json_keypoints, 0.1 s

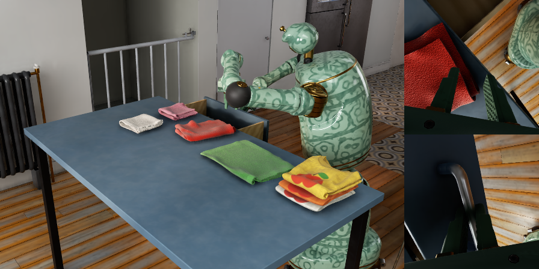R 504 -282 705, 41 58 -71, -41 -57 -71, 12. L 480 114 902, 0 -11 -99, -100 1 0, 34. Base. Camera 167 1906 1553, 22 -89 -40, -97 -24 0
{"right": {"points": [455.3, -351.5, 789.8, 510.6, -272.9, 716.2, 497.4, -291.2, 693.7]}, "left": {"points": [479.5, 127.4, 1021.8, 452.9, 114.4, 902.4, 506.5, 114.1, 902.5]}, "base": [0.0, 0.0, 0.000]}

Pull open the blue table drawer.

{"right": {"points": [450.5, -359.6, 789.9, 505.4, -283.0, 714.2, 493.6, -299.0, 694.6]}, "left": {"points": [479.4, 126.9, 1021.9, 452.9, 114.1, 902.5, 506.4, 113.8, 902.7]}}
